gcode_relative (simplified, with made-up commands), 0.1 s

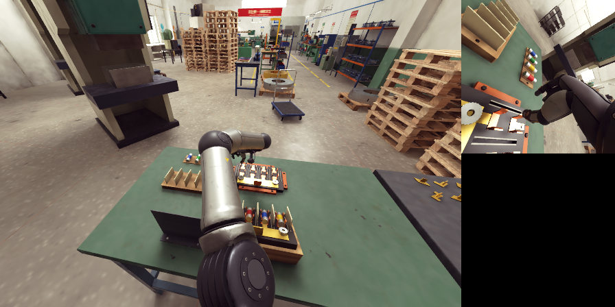R 136 -698 938, 10 -14 -98, 91 -39 15, 22, tips 13 15 104, 12 63 105, 5 37 62, -8 33 56. Base. Head -80 38. Camera 65 -88 1458, 14 -78 -62, -98 -17 0

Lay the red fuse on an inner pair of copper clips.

G91 G1 X22.2 Y-8.4 Z2.2 A-1.9 B2.3 C3.6 S22.9
